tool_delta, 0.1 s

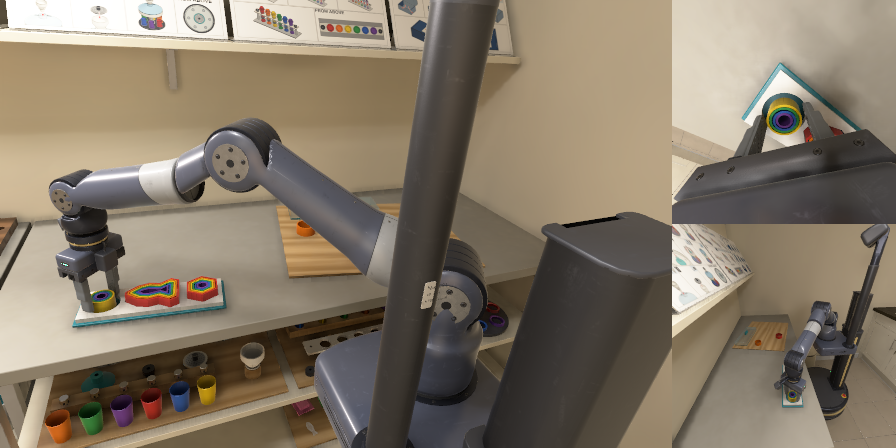R -435 525 685, 0 100 0, 32 0 95, 55. Base. Camera 558, 3 44 90, 100 -7 0

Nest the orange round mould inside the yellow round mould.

R498504481500500501500 B500500500
